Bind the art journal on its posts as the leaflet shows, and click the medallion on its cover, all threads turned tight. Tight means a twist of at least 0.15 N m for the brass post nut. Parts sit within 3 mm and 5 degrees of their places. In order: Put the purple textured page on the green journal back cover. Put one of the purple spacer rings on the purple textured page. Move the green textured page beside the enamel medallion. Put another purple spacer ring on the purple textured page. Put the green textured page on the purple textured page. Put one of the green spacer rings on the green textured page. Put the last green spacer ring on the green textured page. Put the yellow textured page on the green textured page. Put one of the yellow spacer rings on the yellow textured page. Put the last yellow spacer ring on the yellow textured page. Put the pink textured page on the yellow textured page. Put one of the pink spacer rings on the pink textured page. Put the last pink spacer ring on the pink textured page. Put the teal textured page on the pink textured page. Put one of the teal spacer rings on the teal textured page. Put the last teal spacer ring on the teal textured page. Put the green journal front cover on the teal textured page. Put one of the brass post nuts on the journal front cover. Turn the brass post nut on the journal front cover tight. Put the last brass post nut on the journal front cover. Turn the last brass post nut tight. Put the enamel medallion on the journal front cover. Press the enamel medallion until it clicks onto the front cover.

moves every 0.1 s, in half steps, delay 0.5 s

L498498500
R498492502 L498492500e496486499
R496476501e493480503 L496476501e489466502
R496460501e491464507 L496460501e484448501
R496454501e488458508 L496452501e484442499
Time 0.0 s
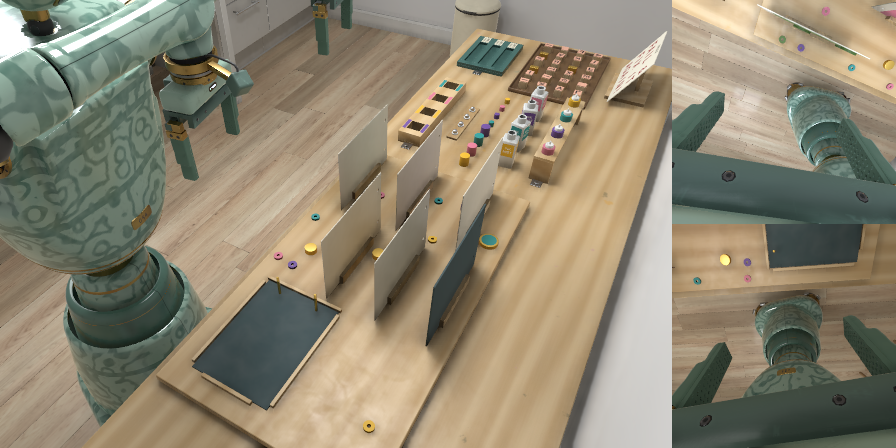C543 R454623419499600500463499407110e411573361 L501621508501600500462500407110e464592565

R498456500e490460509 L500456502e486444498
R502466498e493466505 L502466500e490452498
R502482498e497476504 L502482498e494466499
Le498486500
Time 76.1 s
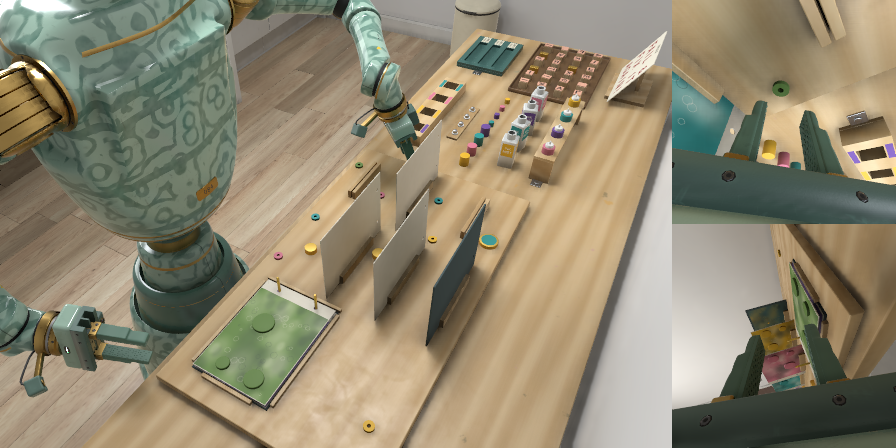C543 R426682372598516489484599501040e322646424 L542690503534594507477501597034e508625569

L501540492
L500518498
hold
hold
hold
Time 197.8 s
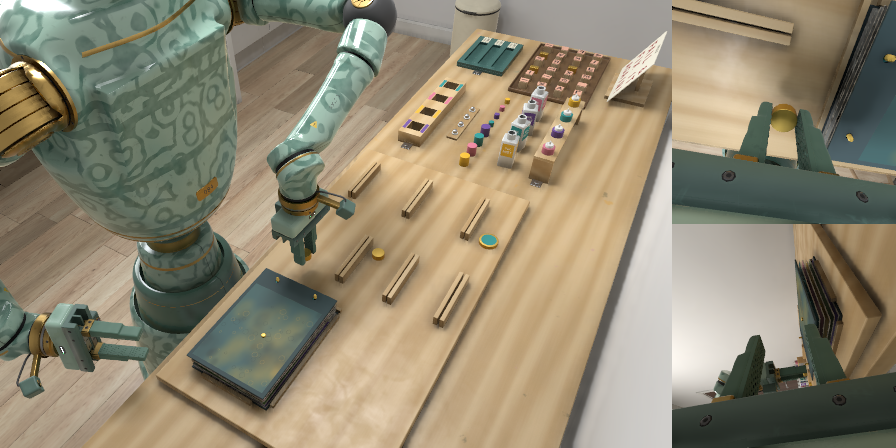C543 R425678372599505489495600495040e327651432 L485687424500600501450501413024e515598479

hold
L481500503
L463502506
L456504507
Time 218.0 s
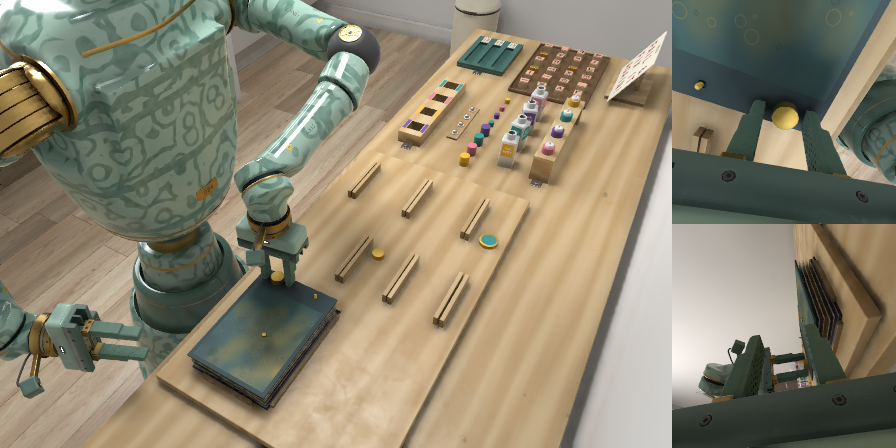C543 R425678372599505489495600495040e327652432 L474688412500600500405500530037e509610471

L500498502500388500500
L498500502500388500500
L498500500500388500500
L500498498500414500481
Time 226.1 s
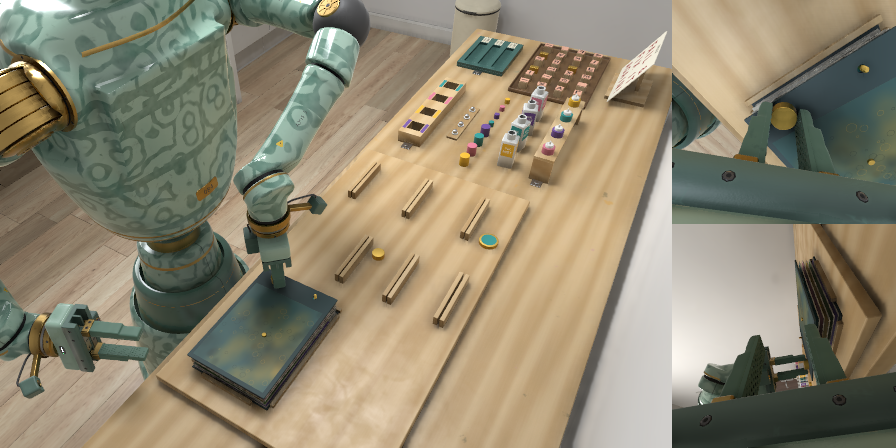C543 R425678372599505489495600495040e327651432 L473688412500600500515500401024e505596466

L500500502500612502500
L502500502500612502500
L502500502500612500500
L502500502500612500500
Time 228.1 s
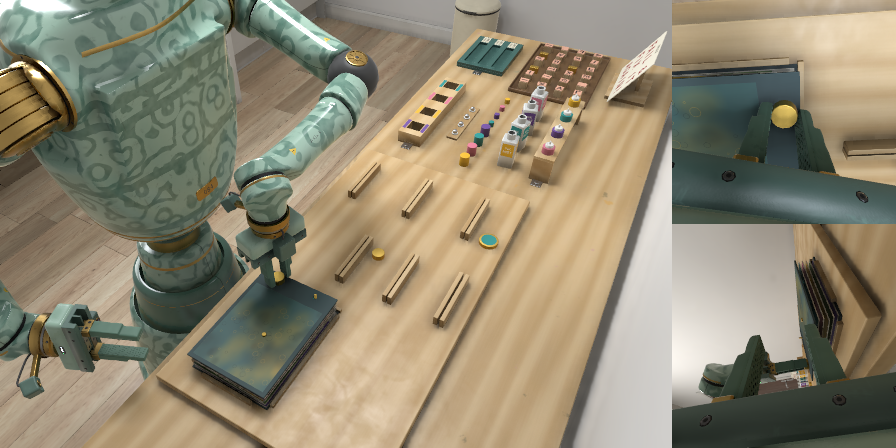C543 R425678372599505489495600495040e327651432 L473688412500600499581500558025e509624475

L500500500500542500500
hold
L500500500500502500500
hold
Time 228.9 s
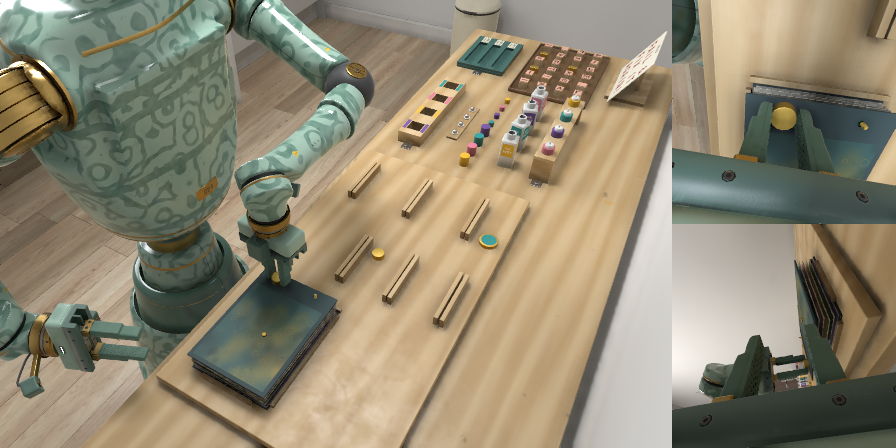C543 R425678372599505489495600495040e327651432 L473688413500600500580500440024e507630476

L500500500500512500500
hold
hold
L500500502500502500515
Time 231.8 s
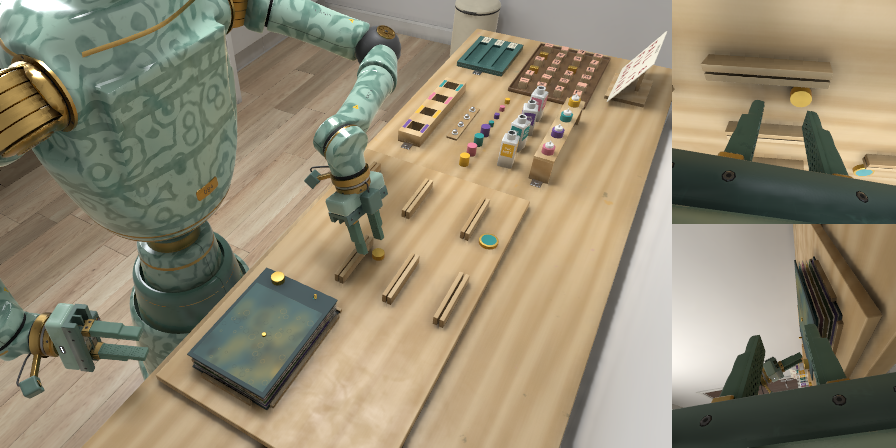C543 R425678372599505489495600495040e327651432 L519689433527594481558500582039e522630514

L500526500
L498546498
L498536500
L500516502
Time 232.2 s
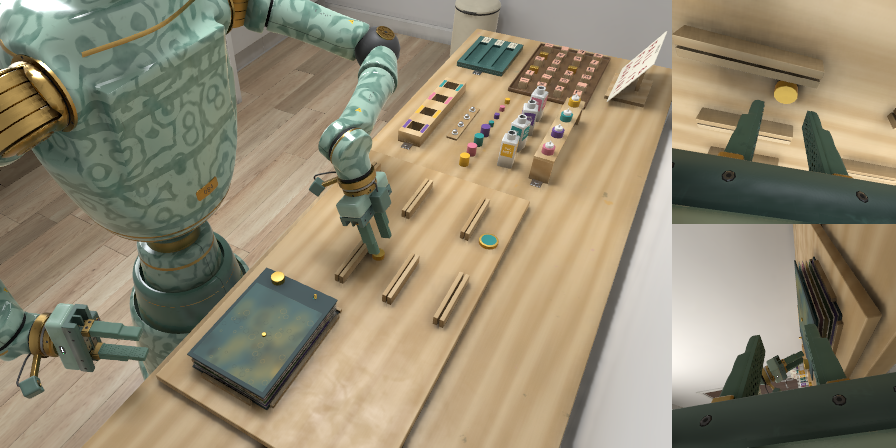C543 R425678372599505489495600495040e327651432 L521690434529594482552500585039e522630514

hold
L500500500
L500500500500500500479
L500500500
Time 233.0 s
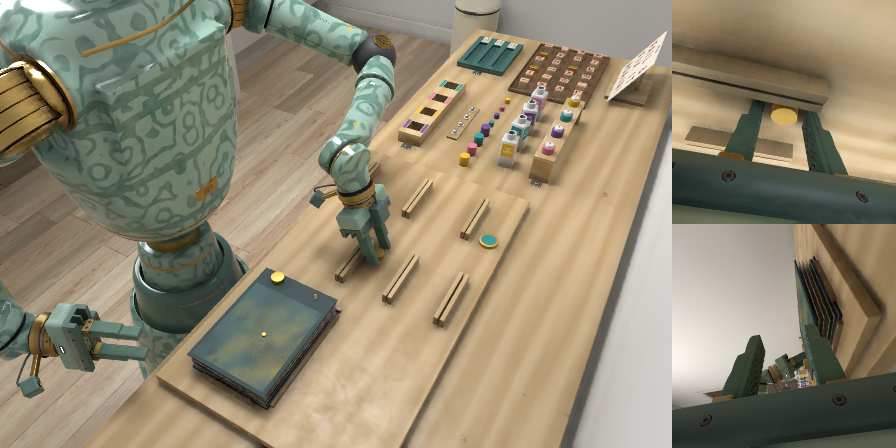C543 R425678372599505489495600495040e327651432 L521697434530594482552500585039e521634514

L500500500500500500504
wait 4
L481472481500484500500
L460448459500466500500
L446452444500454500500
L437470439500446500500
L434480436500442500500
L434482434500442500500
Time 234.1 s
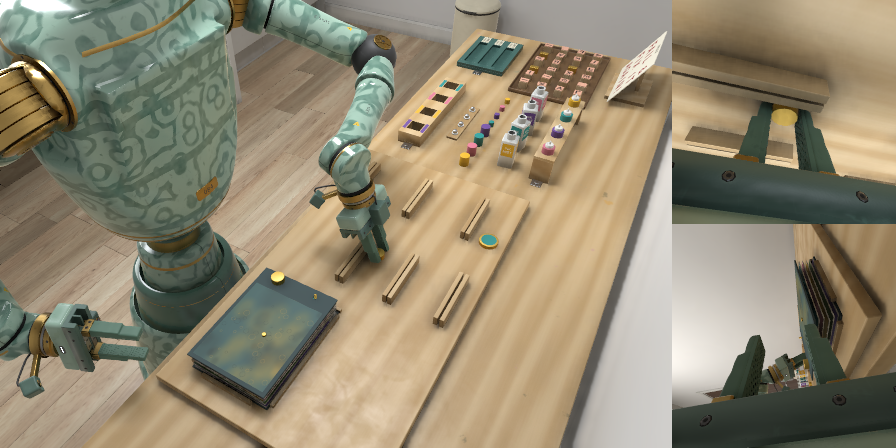C543 R425678372599505489495600495040e327651432 L521697434529594482552500585024e521634514

L432482434500442500500
L430482434500442500500
L432482436500442500500
L435484441498446500500
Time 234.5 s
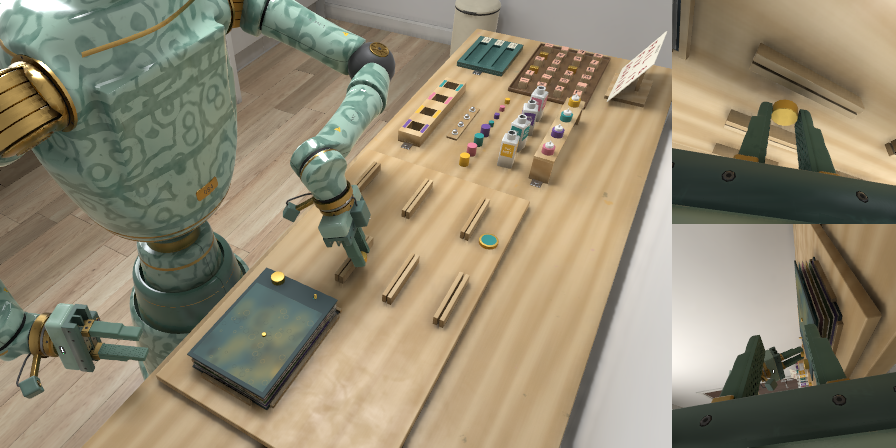C543 R425678372599505489495600495040e327651432 L510688423533594492522500598024e517631494

L460490463498468500500
L488496488498490500500
hold
L502500502500500500500
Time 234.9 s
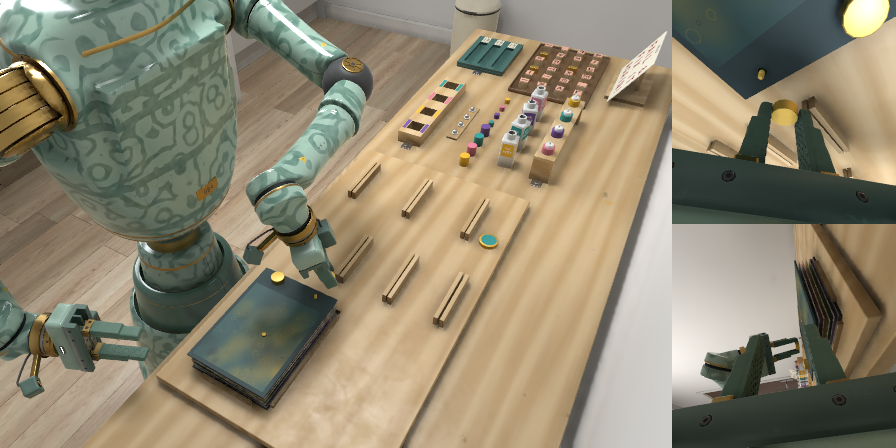C543 R425678372599505489495600495040e327651432 L495685408533594508477499597024e504625470

hold
L504498503
L520502511
L535508520
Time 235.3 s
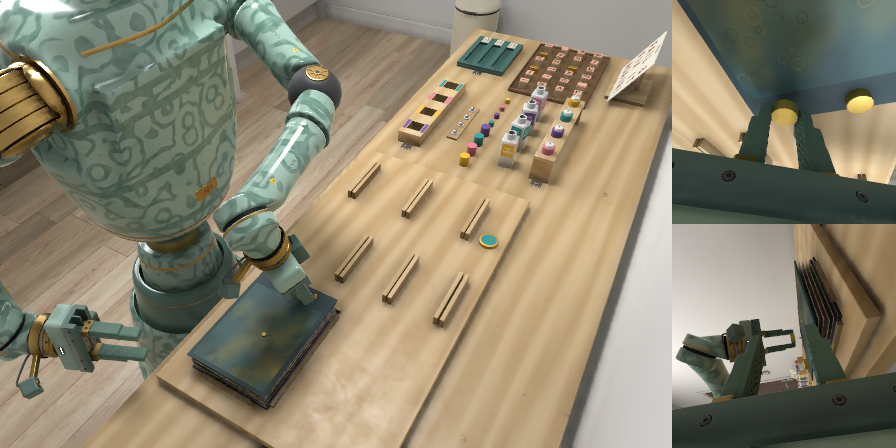C543 R425678372599505489495600495040e327651432 L486683399530594516453500588024e492622459

L526510516
L509508506
L500508500
L498508500
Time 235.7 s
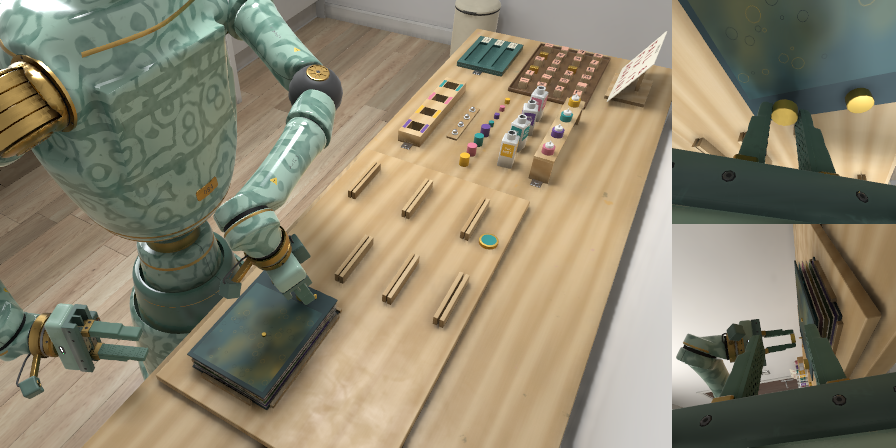C543 R425678372599505489495600495040e327651432 L487683400530594516453500588024e494622460

L500506502
L500506502
hold
hold
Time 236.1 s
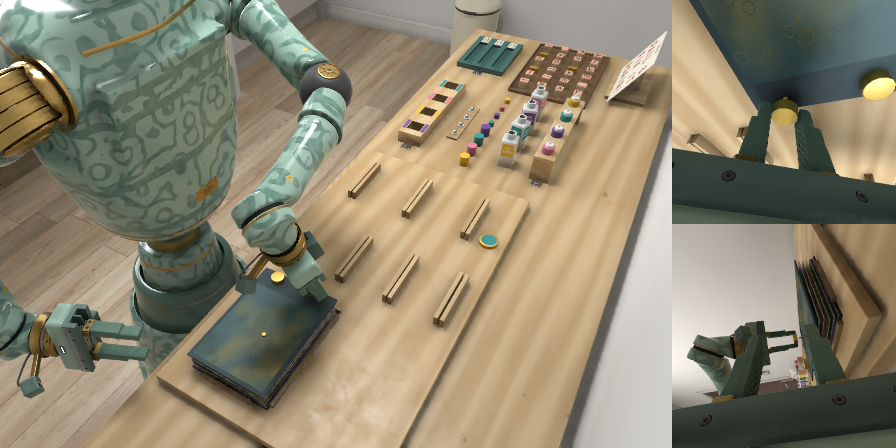C543 R425678372599505489495600495040e327651432 L492685403530594516453500588024e497623462

hold
L500500500
L500502500500500500515
hold
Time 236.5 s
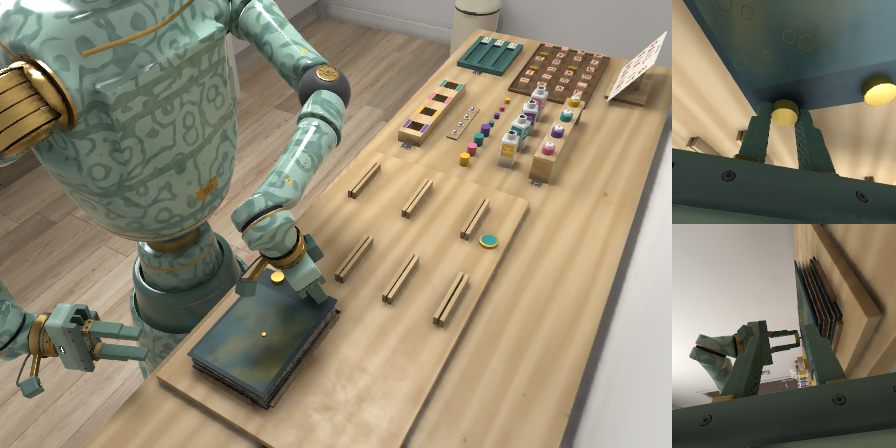C543 R425678372599505489495600495040e327651432 L491686403530594516453500588024e496624462

L500500502
hold
L500500500500494500500
L498498500497460504500
L496494499493426505500
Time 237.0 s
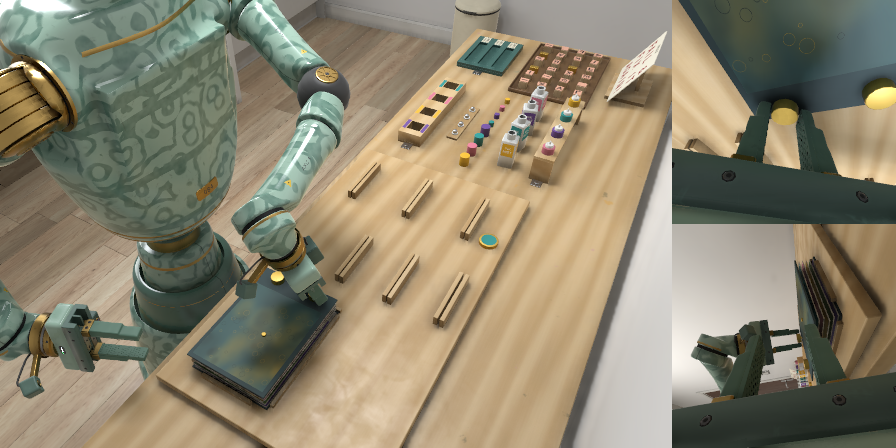C543 R425678372599505489495600495040e327651432 L491687402530594516453500588039e496624462

L496494497491410507500
L494494497491408507500
L496496499491408505500
L500498500489410502500
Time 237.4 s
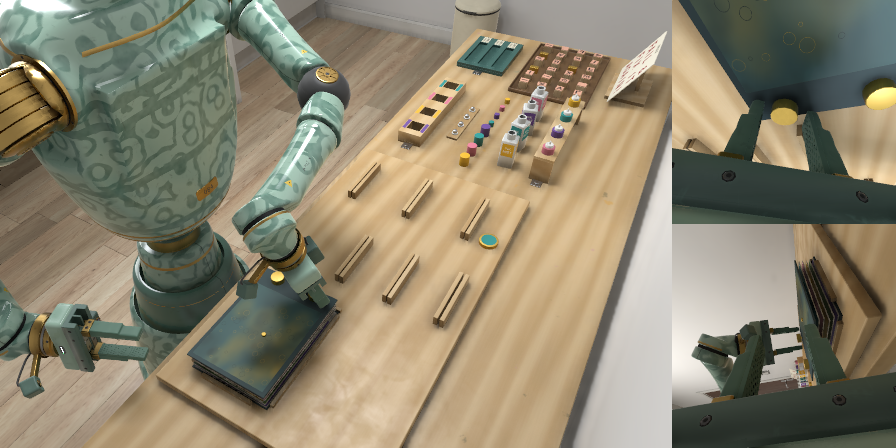C543 R425678372599505489495600495040e327651432 L491687403528594518447500585039e495624461

L502500500488410500500
L500500502488408500500
L500498502490408496500
L500498500491408494500
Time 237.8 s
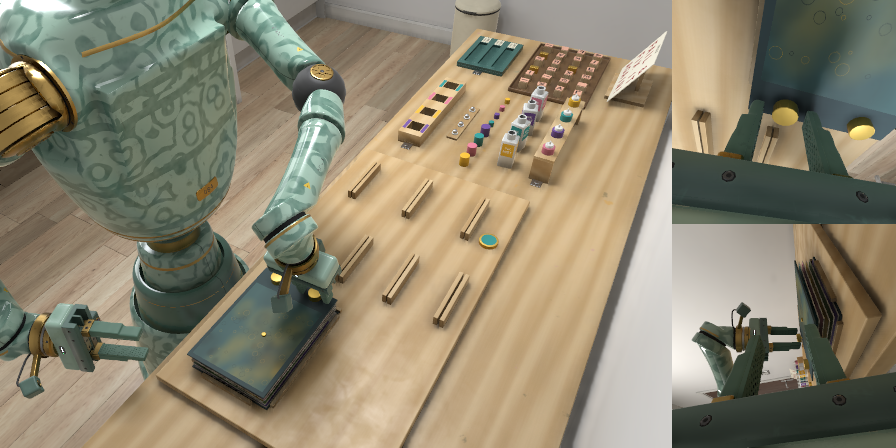C543 R425678372599505489495600495040e327651432 L490686402512596524409501541039e494622460

L500500500491408492500
L502500502491410490500
L500500500493410491500
L500504500496408489479
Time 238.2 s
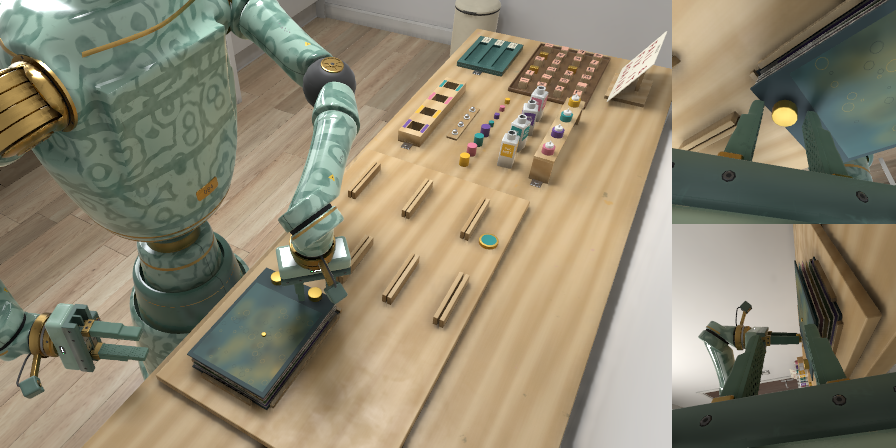C543 R425678372599505489495600495040e327651432 L490686402496598517404501472039e499620464

L498506500498408489500
L500504500500416490500
L500502502499448494500
hold
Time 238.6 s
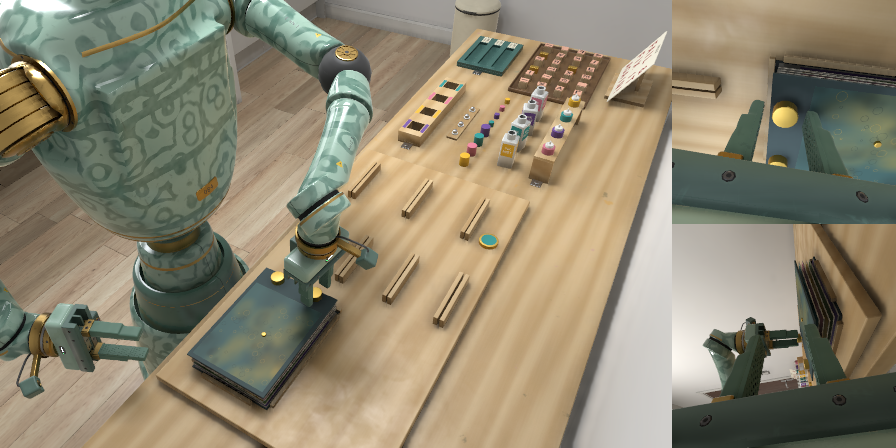C543 R425678372599505489495600495040e327651432 L491686402493600506445501417039e506618469

L500502502500496500493
L500502502502498500504
hold
hold
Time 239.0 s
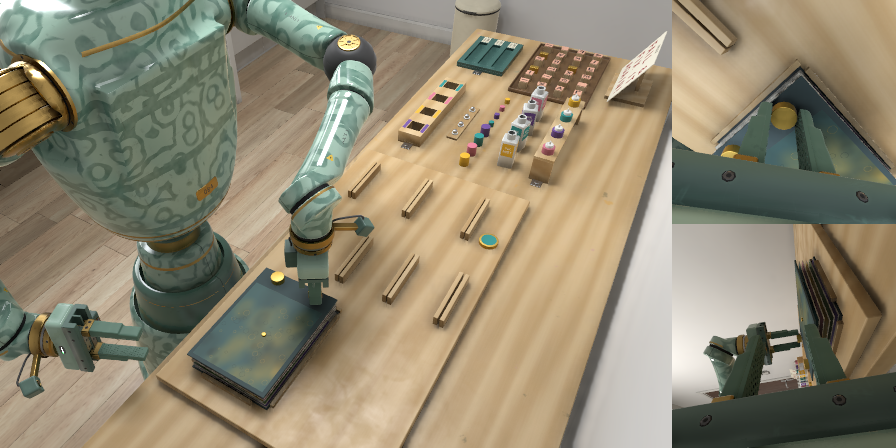C543 R425678372599505489495600495040e327651432 L490687402499600500510500400024e507614470

hold
L500502500500510500500
L500502500500550500500
L500502500500594500500
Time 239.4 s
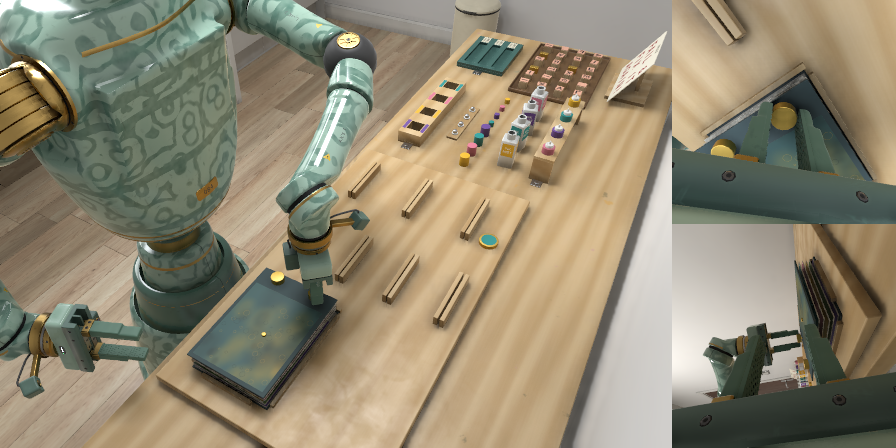C543 R425678372599505489495600495040e327651432 L490687402500600500518500402024e508613470

L498502500500614500500
L498502500500618500500
L498502500500620502500
L498502500500620502500
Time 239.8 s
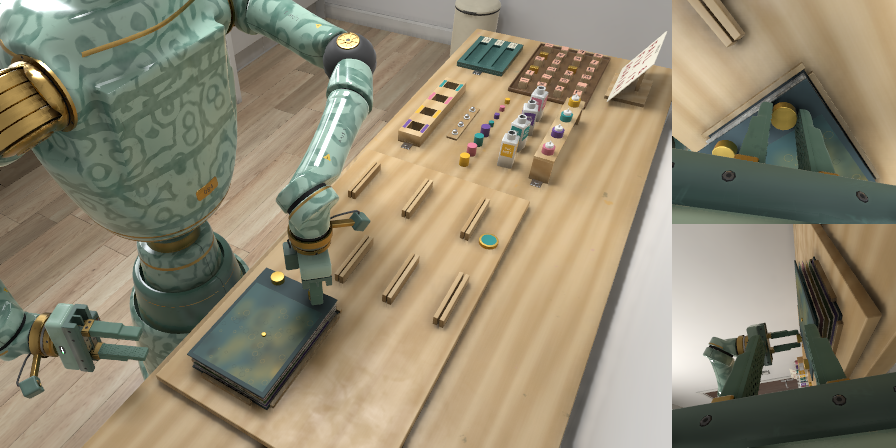C543 R425678372599505489495600495040e327651432 L490687402500600500511500401024e507613470

L496502499500618502500
L496502499500618502500
L496502499500618502500
L496502499500618502500
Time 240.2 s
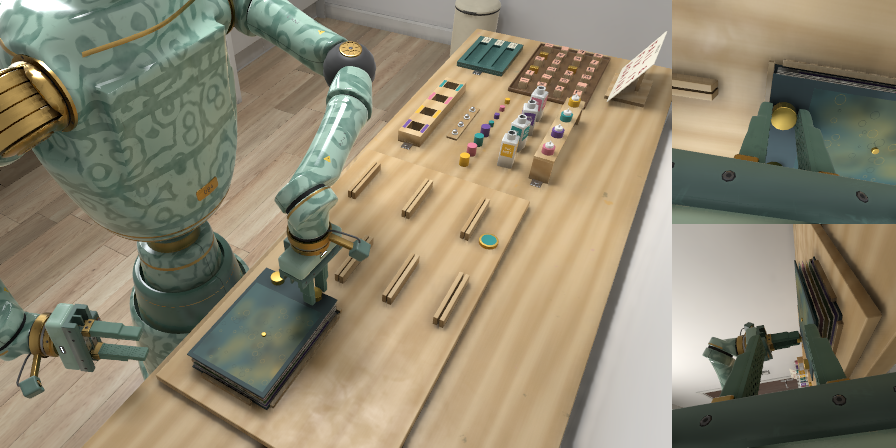C543 R425678372599505489495600495040e327651432 L490687402501600500433500426024e507617471

L496502501500620502500
L496502501500620502500
L496502501500618502500
L495502503502618502500
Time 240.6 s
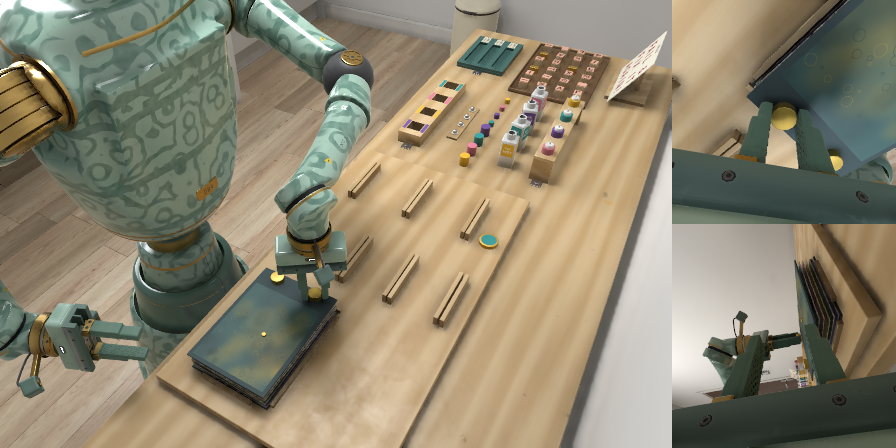C543 R425678372599505489495600495040e327651432 L490687402501600500400501506024e507622471

L495502503502620500500
L497502504500620502500
L497502504500618502500
L497502504500618502500
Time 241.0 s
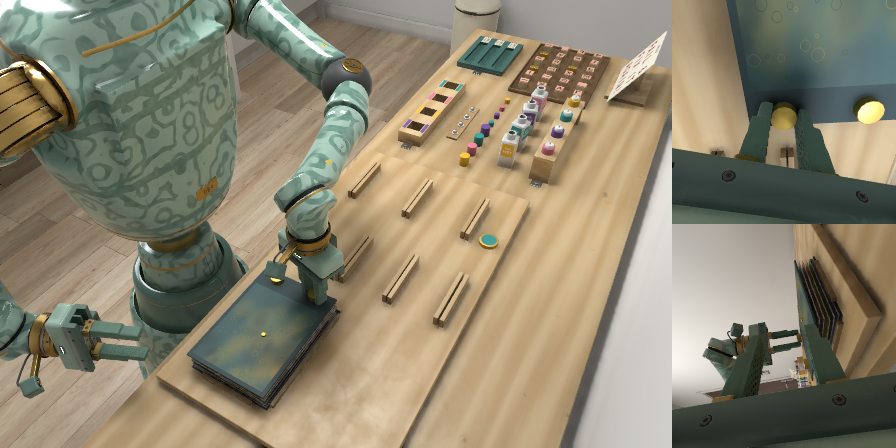C543 R425678372599505489495600495040e327651432 L490687402500600500442501581024e506626472

L497502504500620502500
L499502504500620502500
L499502504500618502500
L499502504502618502500
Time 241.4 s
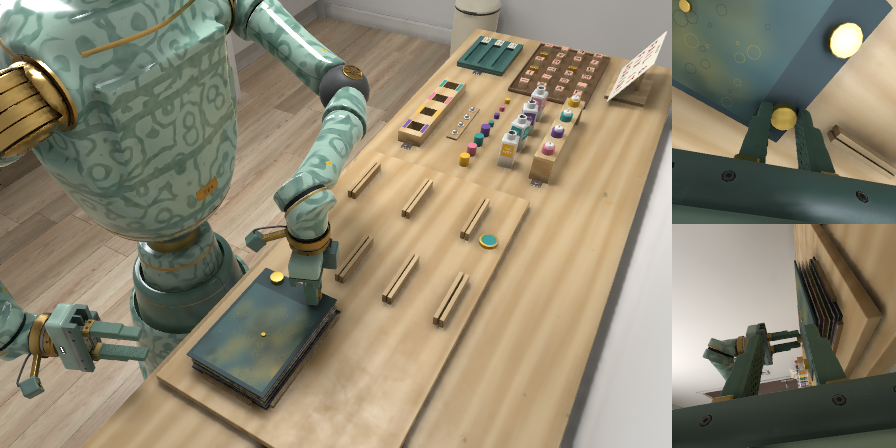C543 R425678372599505489495600495040e327651432 L490687402500600500527500596024e505630473

L499502504502620500500
L499502504500612502500
L499502504500568502500
L499502504502524500500
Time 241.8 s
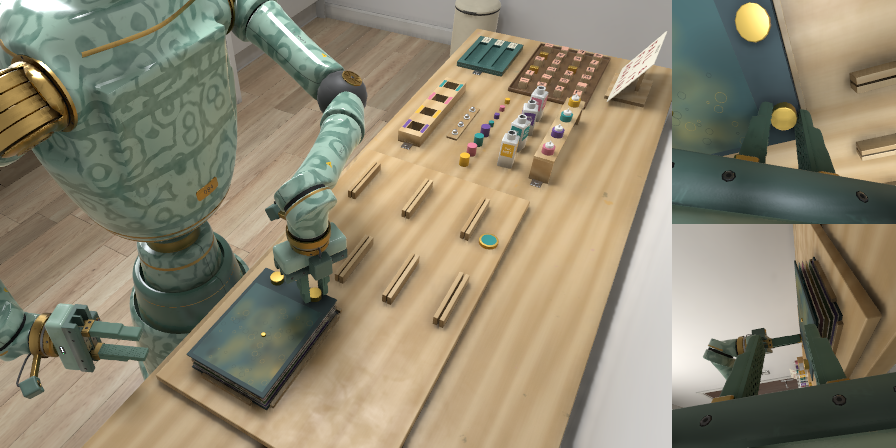C543 R425678372599505489495600495040e327651432 L490687402500600500592500539024e504633473

L499502504502506500500
hold
L499502504502502500513
hold
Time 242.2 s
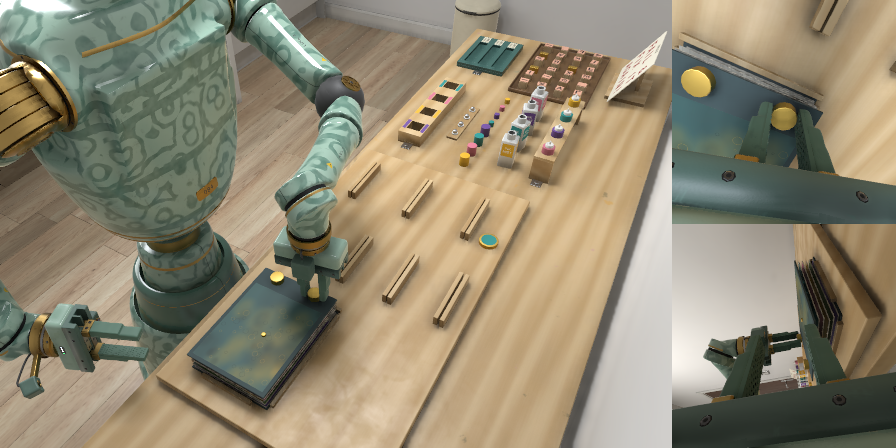C543 R425678372599505489495600495040e327651432 L490687402500600499592499460024e503635474

hold
hold
L500500500500492500500
L498500498500452500500
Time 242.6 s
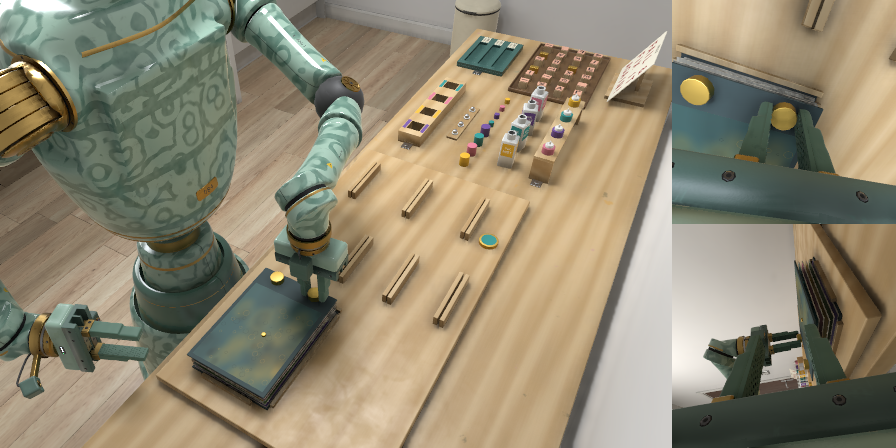C543 R425678372599505489495600495040e327651432 L490687402501600500590499456024e502635474

L499502496500410500500
L499502496500392500500
L498500498500390498500
L500498500500388498500
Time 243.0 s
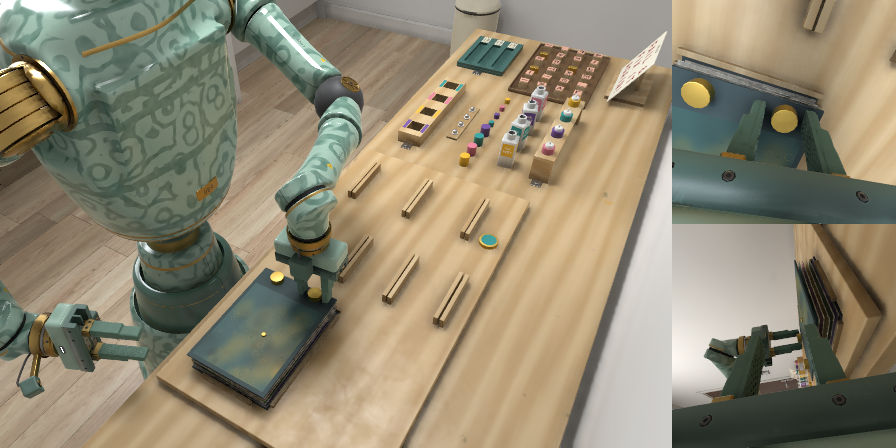C543 R425678372599505489495600495040e327651432 L490687403500600500590500456037e502635474

L500498500500388500500
L500498502500388500500
L500498502500388498500
L500500500500388498500
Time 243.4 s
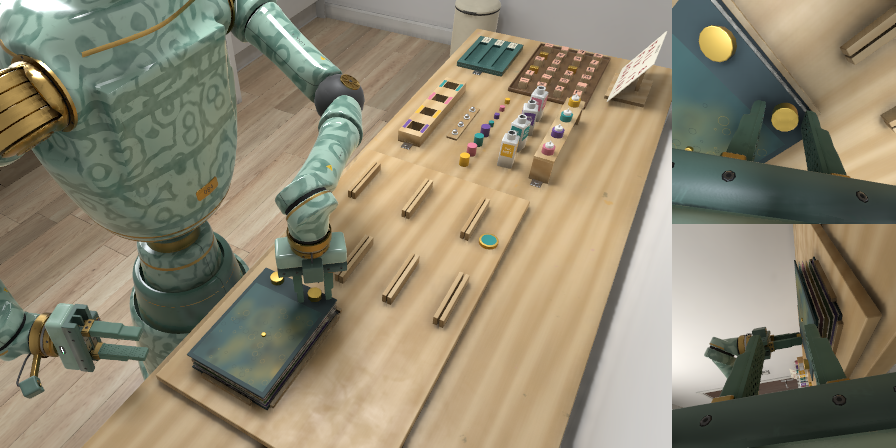C543 R425678372599505489495600495040e327651432 L490688402500600500598500521037e502634473

L500498500500388500500
L500498502500388500500
L500500500500388500500
L500500500500390500500
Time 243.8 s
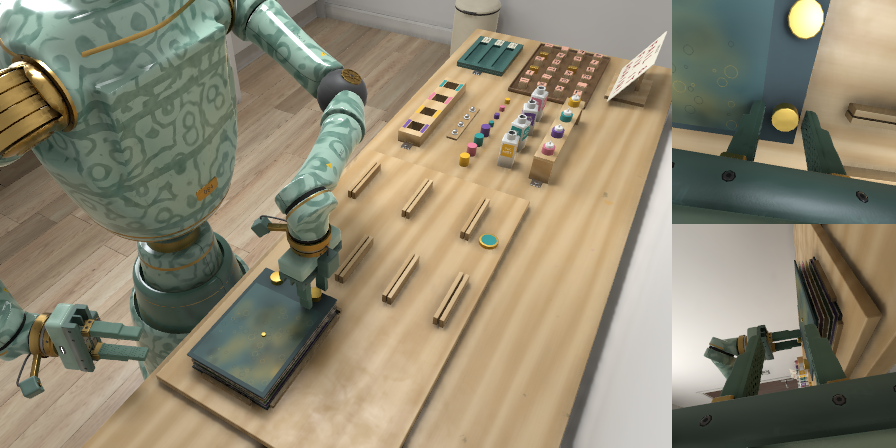C543 R425678372599505489495600495040e327651432 L490688402500600500547500588037e504631473

L498498500500390500500
L500498502502388500500
L500498502502388500500
L500500500500388498500
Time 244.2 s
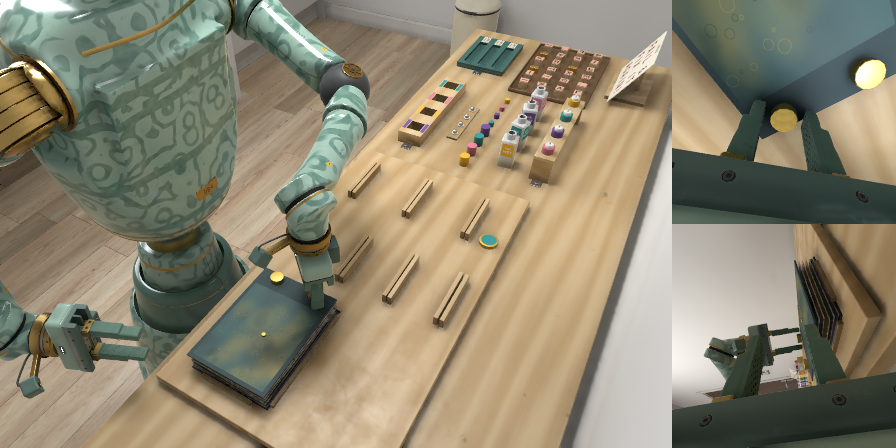C543 R425678372599505489495600495040e327651432 L490688402500600500454500589037e505628472

L500498500500388498500
L500498502500388500500
L500498500500388500500
L500500500500388500500
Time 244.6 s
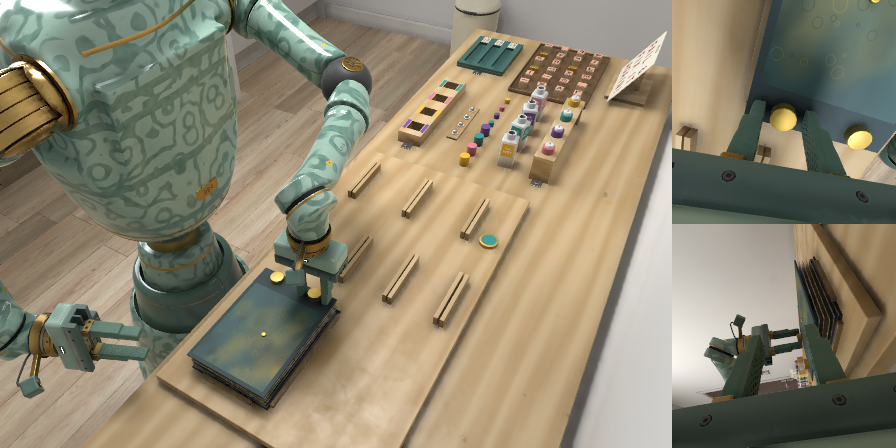C543 R425678372599505489495600495040e327651432 L490688402500600500406500534037e506625472

L500498500500388500500
L498500502500390500500
L498498502500390500500
L500498500500388500500
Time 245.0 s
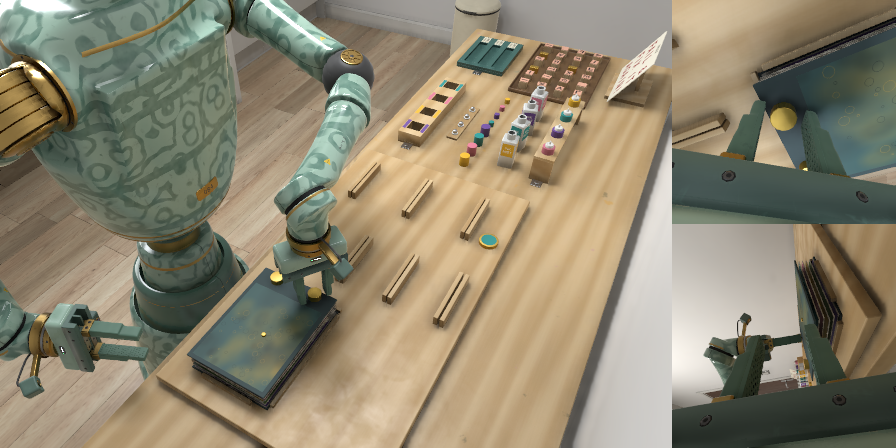C543 R425678372599505489495600495040e327651432 L490688402500600500413500451037e507622471

L500498500500396498481
L500500500500436498500
L500498500500478500500
hold
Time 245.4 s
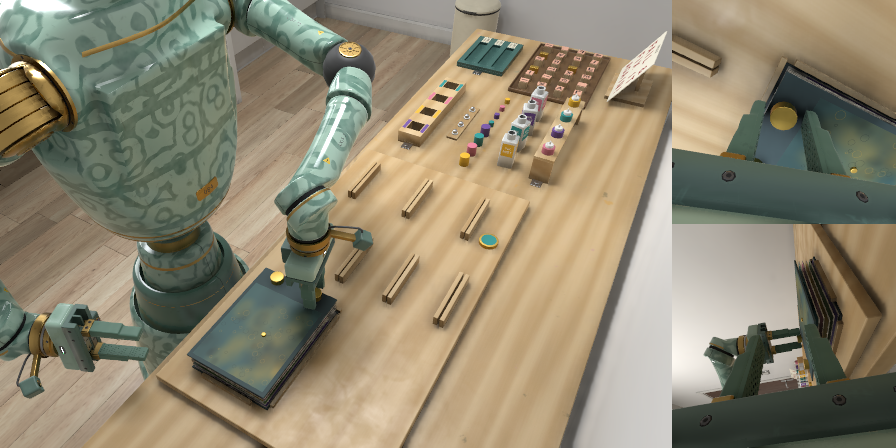C543 R425678372599505489495600495040e327651432 L490688402500600500480500402037e507618470

L500498502500508500493
L500500502500548502504
L500500500500590502500
L500500500500608500500
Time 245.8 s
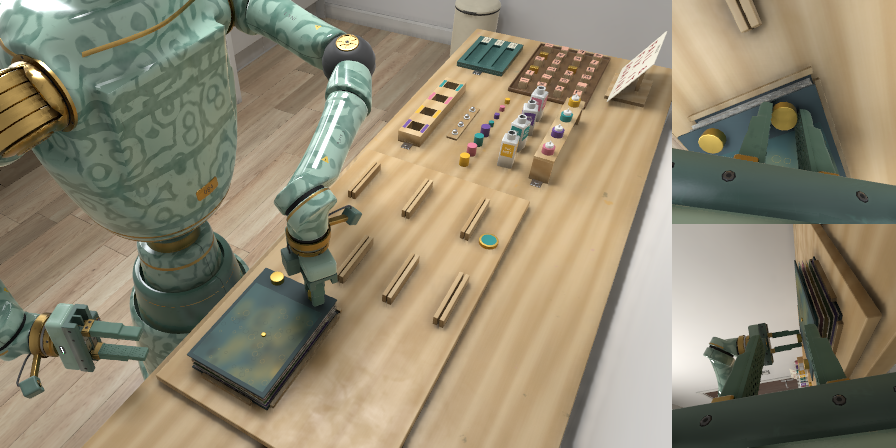C543 R425678372599505489495600495040e327651432 L490688402501600500540500408024e507614469

L500500500500612500500
L498500500500612502500
L498500500500612502500
L498500500500612502500
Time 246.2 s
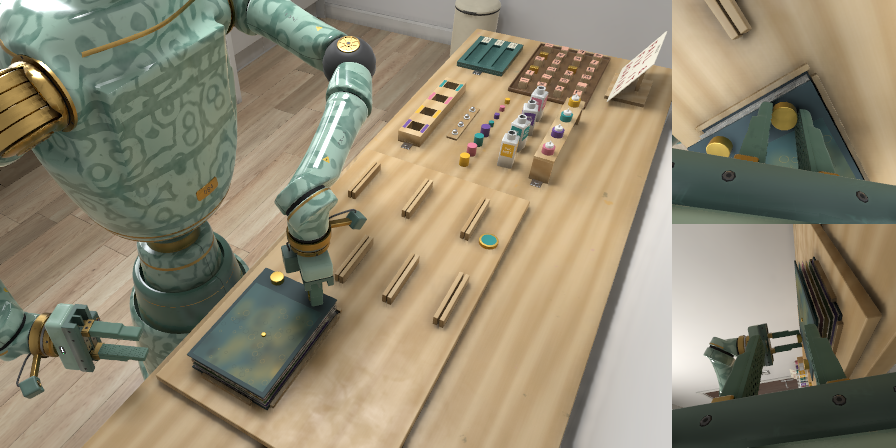C543 R425678372599505489495600495040e327651432 L490688402500600500516500401024e507615470

L500500500498612502500
L500500500498612502500
L498500500500612502500
L498500500500612500500
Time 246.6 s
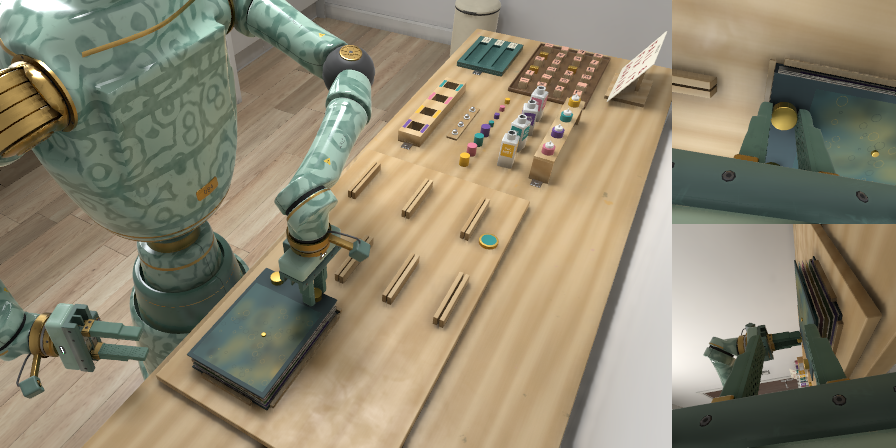C543 R425678372599505489495600495040e327651432 L490688402500600500436501423024e507619471

L498500500500612502500
L498500500500612502500
L498500500500612502500
L498500500500612502500
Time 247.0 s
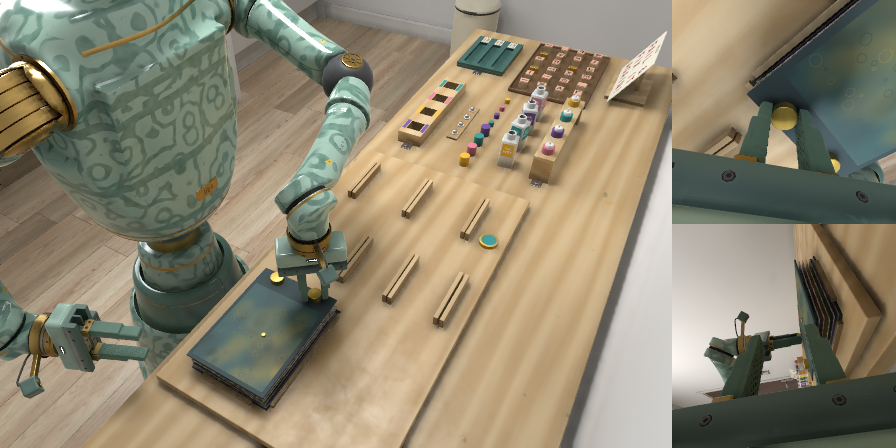C543 R425678372599505489495600495040e327651432 L490688402500600500400500499024e506623472

L498500502500612502500
L498500502500612500500
L498500500500612500500
L498500500500612502500
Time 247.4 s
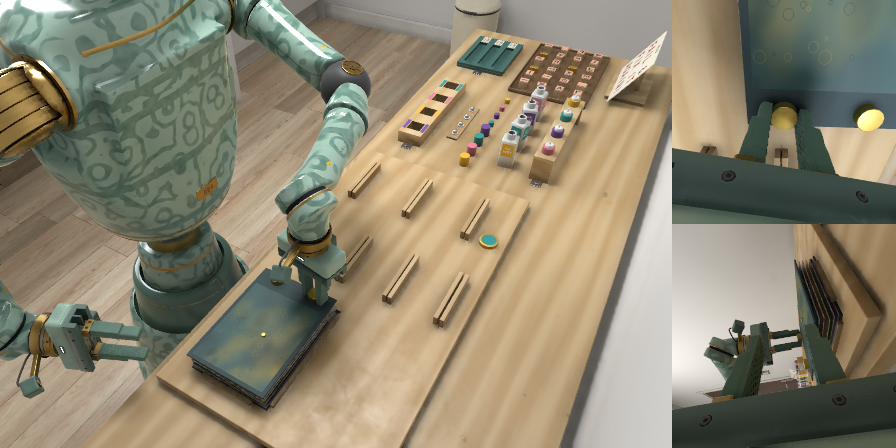C543 R425678372599505489495600495040e327651432 L490688402500600500442500582024e505628472

L498500500500612502500
L498500500500612502500
L498500500498612502500
L498500500498612502500
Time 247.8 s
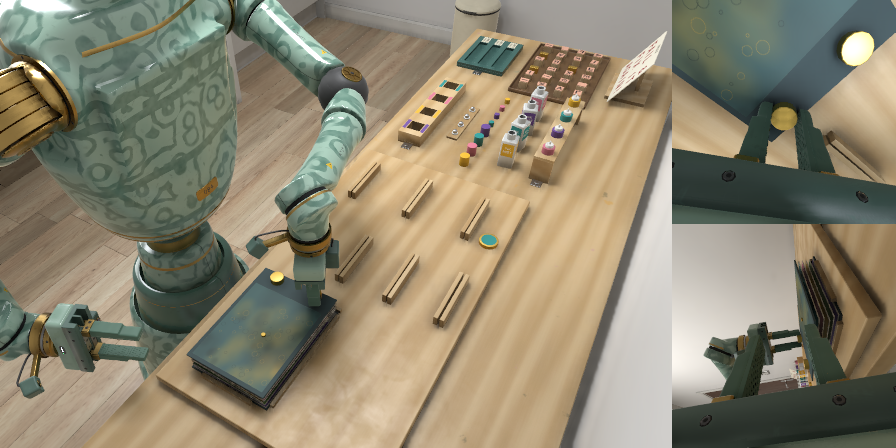C543 R425678372599505489495600495040e327651432 L490688402501600500524499597024e504631473

L498500500500612502500
L498500500500612502500
L500500500500604502500
L500500500500564502500
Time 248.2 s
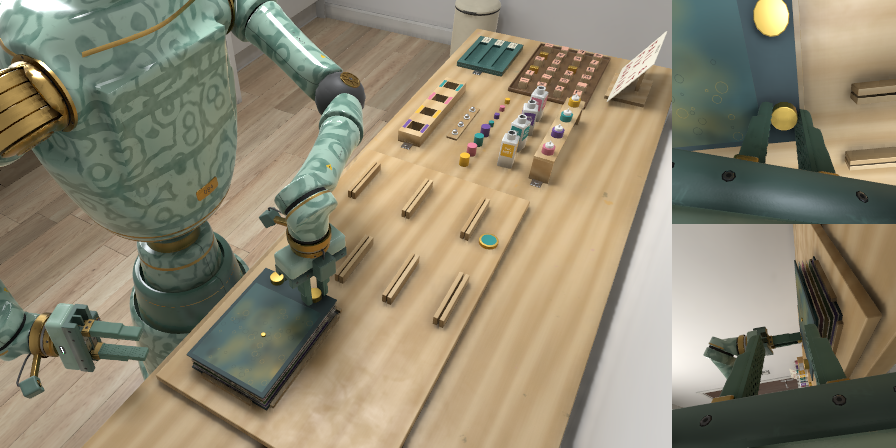C543 R425678372599505489495600495040e327651432 L490688402501600500589499545024e503633473

hold
hold
hold
L500500500500500500513
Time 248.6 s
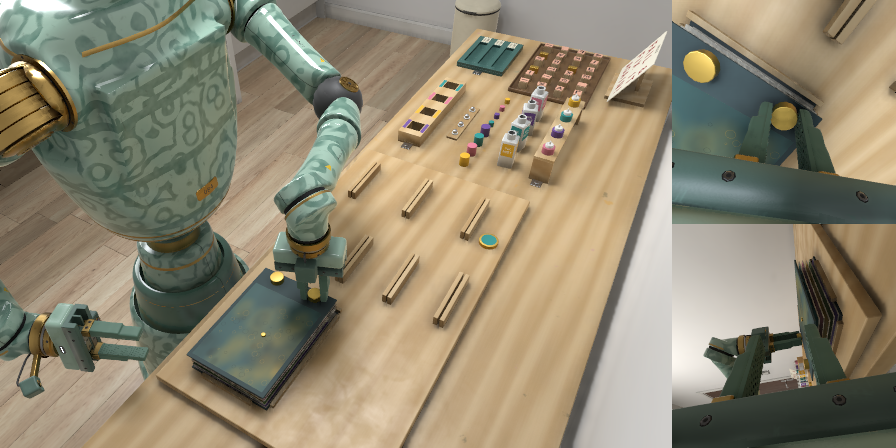C543 R425678372599505489495600495040e327651432 L490688402501600500596499473024e502635473

hold
hold
L498500502
L498500502500474500500
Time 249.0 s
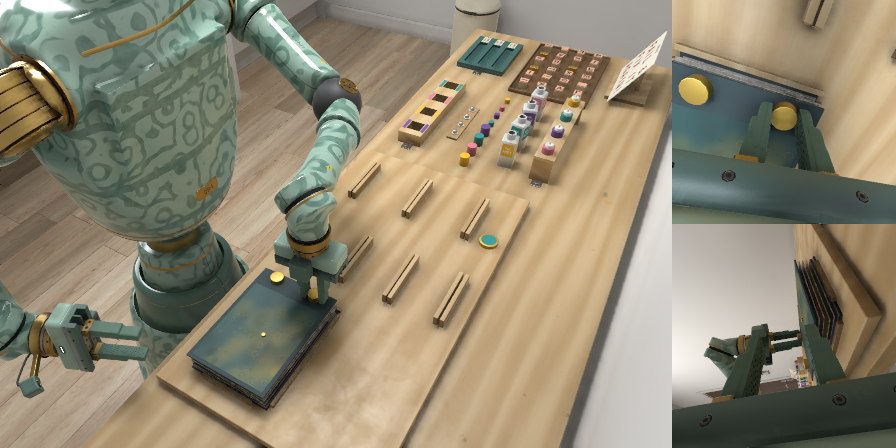C543 R425678372599505489495600495040e327651432 L490688402500600500590500456024e501636473

L500498500500430500500
L500498500500400500500
L500498502500390500500
L500498500500388500500
L502500500500388498500
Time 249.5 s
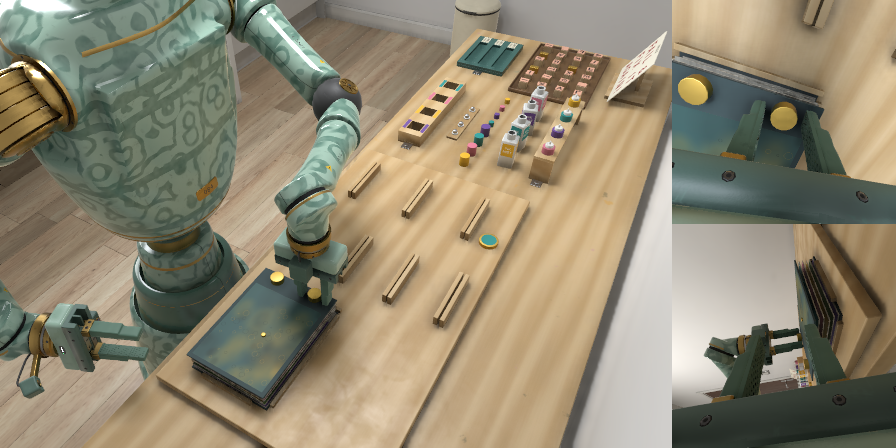C543 R425678372599505489495600495040e327651432 L490688402500600500590500455037e501636473

L500500500502388498500
L500498502500388500500
L500498502500388500500
L500500502500388500500
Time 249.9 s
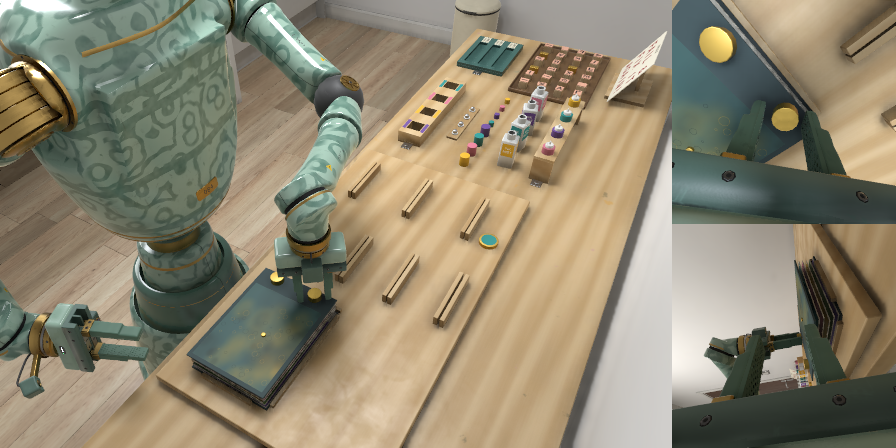C543 R425678372599505489495600495040e327651432 L490688402500600500595500531037e503634473

L500498500500388500500
L500498500500388500500
L500500500502388500500
L500498500502388498500
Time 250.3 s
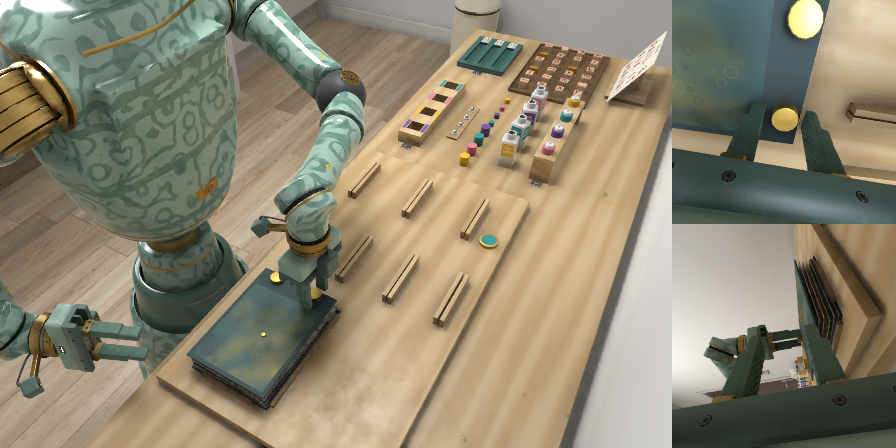C543 R425678372599505489495600495040e327651432 L490688402500600500548500588037e504632473

L498498500500388498500
L498500502500388500500
L500498502500388500500
L502498500500388500500
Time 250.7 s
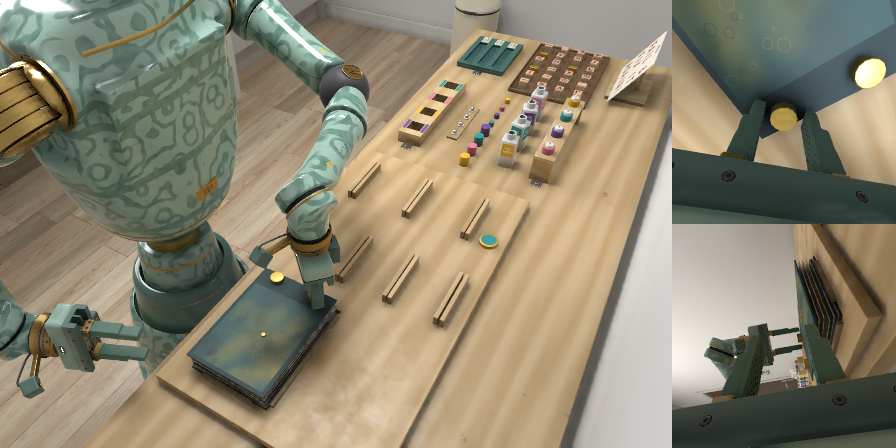C543 R425678372599505489495600495040e327651432 L490688402500600500455500589037e505628472

L500498500500388500500
L500500502500390500500e505476495
L500500500500390500500
L500498500500388500500
